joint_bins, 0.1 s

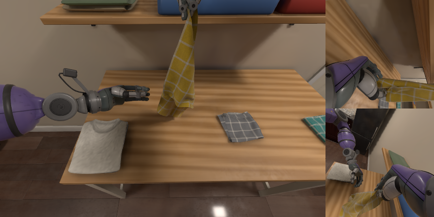R joints 141 39 -88 91 118 -71 -9, 500 -52 1221, 0 0 -100, 42 91 0, 0, tips 13 43 123, 22 49 125, 2 48 126, -12 47 122. L joints 109 66 -112 122 112 3 79, 465 59 1013, 0 -100 -1, -83 -1 55, 31, tips 15 -24 124, 21 -69 125, 4 -70 125, -13 -70 122. Torso joints 440. Base. Head 0 52. Camera 158 0 1317, 62 0 -78, 0 -100 0

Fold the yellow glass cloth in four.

131 129 126 132 123 130 140 0 128 128 128 128 128 128 128 128 128 128 128 128 113 129 146 125 132 122 121 82 128 128 128 128 128 128 128 128 128 128 128 128 128 128 128 128 128 128
